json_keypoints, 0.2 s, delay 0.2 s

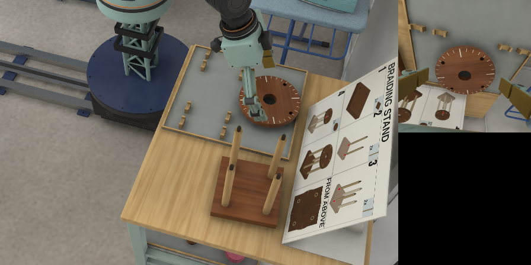R 471 578 64, -4 39 -92, -100 -9 0, 176. Camera 1318 610 1092, -54 -14 -83, -29 96 3
{"arm": {"points": [475.1, 530.9, 174.8, 568.2, 586.7, 64.3, 373.0, 568.9, 64.6]}}

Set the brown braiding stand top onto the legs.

{"arm": {"points": [472.8, 546.4, 137.3, 566.0, 602.3, 27.0, 370.8, 584.6, 27.1]}}
